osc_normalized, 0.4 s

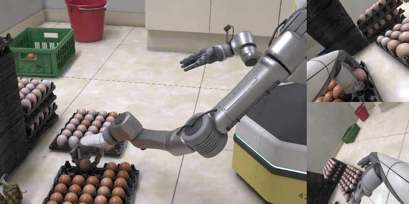R 517 -154 311, 61 74 -28, 64 -67 -39, 104, tips 9 -10 133, 25 112 135, 7 113 135, -11 113 131. L 753 310 55, 24 7 -97, -93 -27 -25, 37, tips 14 -25 134, 26 -78 135, 7 -78 135, -11 -47 60. Camera 32 1475 950, 33 -84 -43, -93 -37 0

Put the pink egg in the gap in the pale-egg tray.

[0.000, 0.000, 0.000, 0.000, 0.000, 0.000, -1.00, 0.000, 0.000, 0.000, 0.000, 0.000, 0.000, 0.000, 0.000, 0.000, 0.000, 0.000, 0.000, -0.003, -0.107, 0.317, 0.023, -0.086, -0.027, 0.58, 0.000, 0.000, 0.000, 0.000, 0.000, 0.000, 0.000, 0.000, 0.000, 0.000, 0.000, 0.000]
